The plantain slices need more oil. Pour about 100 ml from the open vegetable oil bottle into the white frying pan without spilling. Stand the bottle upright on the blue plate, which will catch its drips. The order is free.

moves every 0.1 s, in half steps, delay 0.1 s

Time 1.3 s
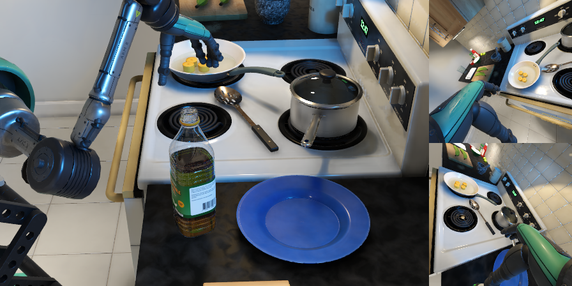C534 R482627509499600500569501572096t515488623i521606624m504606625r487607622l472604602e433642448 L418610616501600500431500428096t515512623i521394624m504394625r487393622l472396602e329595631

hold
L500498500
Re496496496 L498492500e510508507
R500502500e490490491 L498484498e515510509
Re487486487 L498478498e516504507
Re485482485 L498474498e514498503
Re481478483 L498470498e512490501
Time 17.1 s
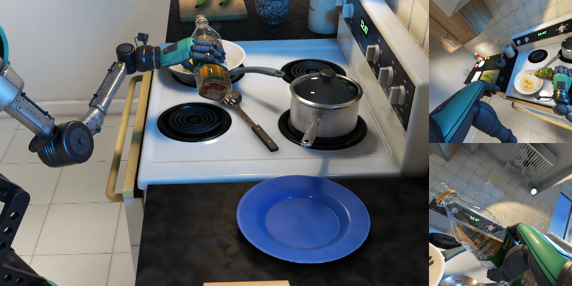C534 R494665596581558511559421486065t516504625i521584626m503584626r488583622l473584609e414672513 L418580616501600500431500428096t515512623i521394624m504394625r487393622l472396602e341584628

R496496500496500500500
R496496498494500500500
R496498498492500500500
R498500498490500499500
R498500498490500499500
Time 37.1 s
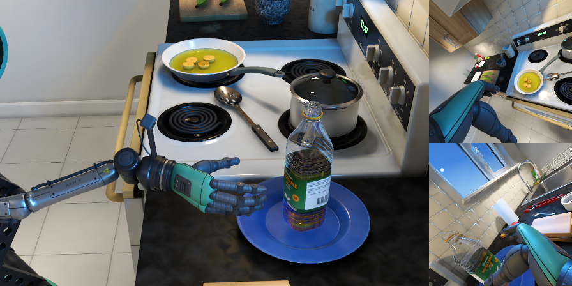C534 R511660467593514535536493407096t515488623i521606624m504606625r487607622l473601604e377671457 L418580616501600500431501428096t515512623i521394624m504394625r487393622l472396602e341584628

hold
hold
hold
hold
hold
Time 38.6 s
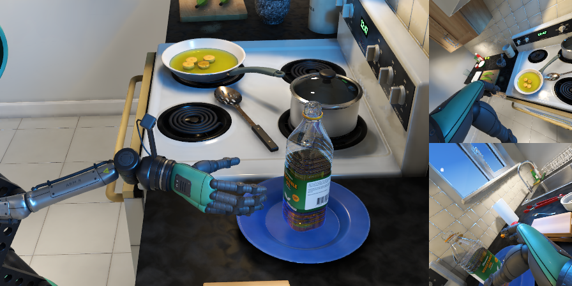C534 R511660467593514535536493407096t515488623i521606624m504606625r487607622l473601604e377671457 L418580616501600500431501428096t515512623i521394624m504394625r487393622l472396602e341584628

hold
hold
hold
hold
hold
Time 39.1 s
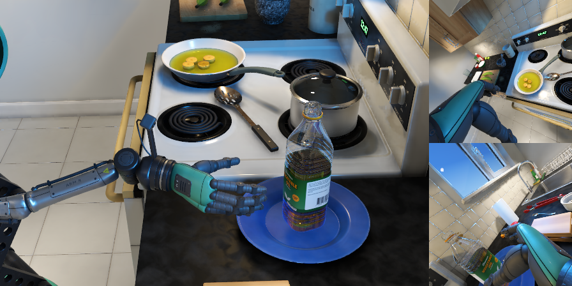C534 R511660467593514535536493407096t515488623i521606624m504606625r487607622l473601604e377671457 L418580616501600500431501428096t515512623i521394624m504394625r487393622l472396602e341584628

hold
hold
hold
hold
hold
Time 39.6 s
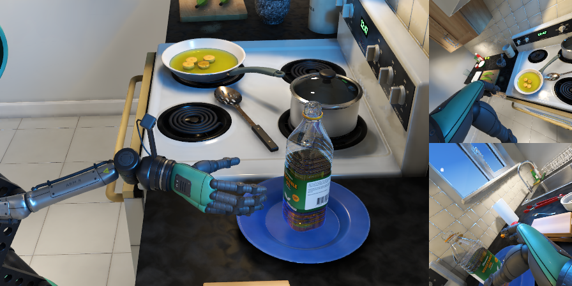C534 R511660467593514535536493407096t515488623i521606624m504606625r487607622l473601604e377671457 L418580616501600500431501428096t515512623i521394624m504394625r487393622l472396602e341584628

done
